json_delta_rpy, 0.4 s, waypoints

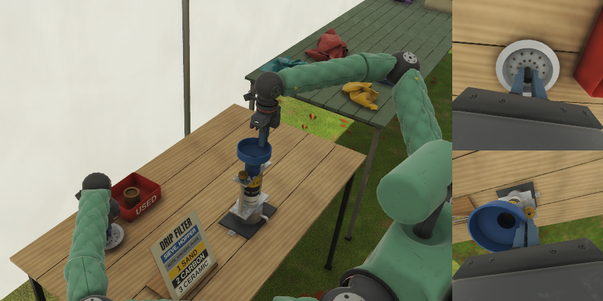R 643 -131 299, 0 0 -100, 16 -99 0, 3. L 887 352 26, 0 0 -100, 1 -100 0, 15. Base. Camera -121 862 1169, 55 -59 -59, -71 -70 4

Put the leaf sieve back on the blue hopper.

{"right": {"position": {"x": 0.1, "y": 0.3, "z": -1.4}, "rotation": {"roll": 0.0, "pitch": 0.1, "yaw": 0.0}, "grip": 0.24}, "left": {"position": {"x": -4.4, "y": -7.3, "z": 33.6}, "rotation": {"roll": 0.0, "pitch": 0.1, "yaw": 0.3}, "grip": 0.01}, "base": {"forward": 0.1, "left": 0.0, "turn_left": 0.0}}
